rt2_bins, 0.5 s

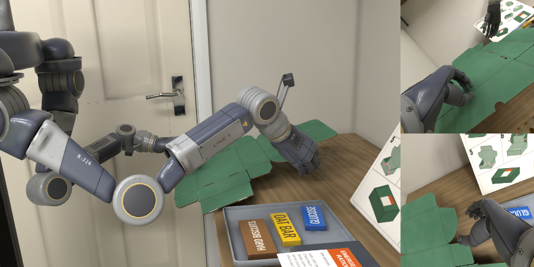R 687 -1 931, 6 82 -57, 82 -37 -44, 57, tips 15 11 125, 21 83 125, 4 83 125, -12 83 122, -27 85 109. L 435 246 827, 60 -13 -79, -77 17 -61, 9, tips 15 -35 124, 24 -60 126, 6 -59 125, -10 -40 66, -21 -39 60. Base. Camera 423 -884 1247, 4 96 -27, 100 -6 -6

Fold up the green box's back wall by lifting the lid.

0 139 123 134 175 177 108 104 128 128 128 128 128 128 128 128 128 128 128 128 128 128 128 128 128 128 128 128 128 220 128 129 128 128 128 128 128 128 128 128 128 128 128 128 128 128 128 128
